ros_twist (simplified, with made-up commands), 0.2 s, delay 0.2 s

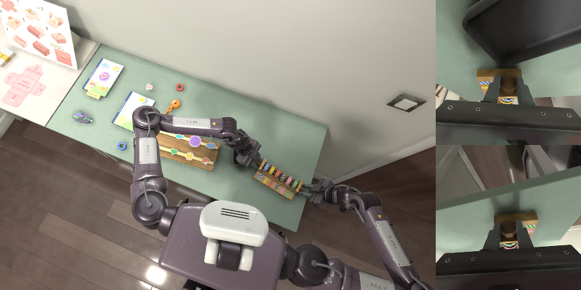R 361 -269 47, 10 55 -83, -97 22 3, 27. L 412 -48 46, -7 -56 -82, 97 -22 7, 28. Base. Camera 81 33 1151, 30 10 -95, 33 -94 1

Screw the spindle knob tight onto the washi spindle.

right_twist: {linear: {x: 0.000, y: 0.000, z: 0.000}, angular: {x: 0.00, y: 0.00, z: 0.00}}
right_gripper: {position: 0.018}
left_twist: {linear: {x: 0.000, y: 0.000, z: 0.000}, angular: {x: 0.00, y: 0.00, z: 0.00}}
left_gripper: {position: 0.019}
cmd_vel: {linear: {x: 0.000, y: 0.000}, angular: {z: 0.00}}
